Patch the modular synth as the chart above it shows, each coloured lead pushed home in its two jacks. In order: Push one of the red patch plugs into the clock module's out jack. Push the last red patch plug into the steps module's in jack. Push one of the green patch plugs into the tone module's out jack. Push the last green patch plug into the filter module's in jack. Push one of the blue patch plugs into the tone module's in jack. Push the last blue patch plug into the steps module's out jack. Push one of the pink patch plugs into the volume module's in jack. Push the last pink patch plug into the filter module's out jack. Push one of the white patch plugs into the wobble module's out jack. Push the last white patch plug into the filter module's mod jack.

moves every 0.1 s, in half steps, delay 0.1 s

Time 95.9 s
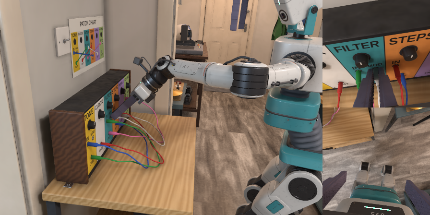C520 R578520546500600500547500588128e636475588 L459594478430571508512501599010e555540415

L498500500
hold
hold
L496500500502500502513
hold
hold
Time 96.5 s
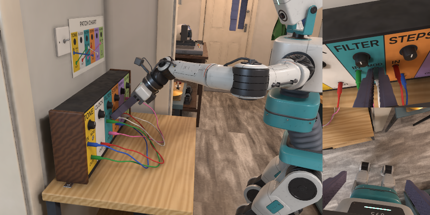C520 R578520546500600500547500588128e636475588 L459594478429570509512500599010e555540414

L498500500
hold
hold
L506494499
L516482498
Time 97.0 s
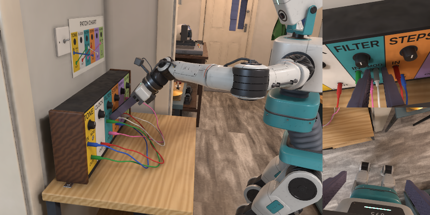C520 R578520546500600500547500588128e636475588 L459594478429570509512500599023e556541414

L528474495500500496500
L541472493499500488500
L549458488496500480500
L554438484495500476500
L560424481497500474540e508476497
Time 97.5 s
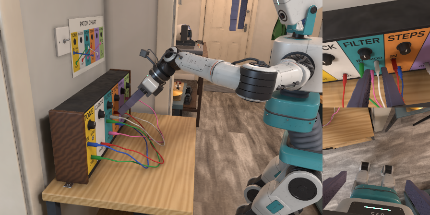C520 R578520546500600500547500588128e636475588 L470585475436577508512500599023e559539411

L562418479497500476540
L554424482498500482540
L543442485498500486540
L527464491499500492531
L510486497
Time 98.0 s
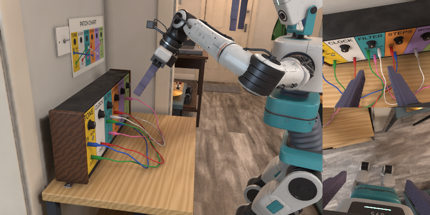C520 R578520546500600500547500588128e636475588 L484566470450586507513500599063e560535410

hold
hold
hold
hold
hold
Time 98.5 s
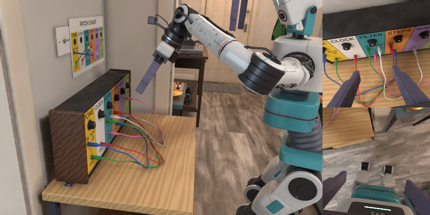C520 R578520546500600500547500588128e636475588 L484565470450587507513500599070e560535410

hold
hold
hold
hold
hold
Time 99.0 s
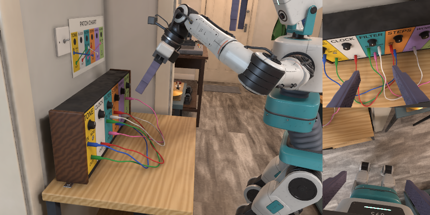C520 R578520546500600500547500588128e636475588 L484565470450587506513500599070e560535410

done
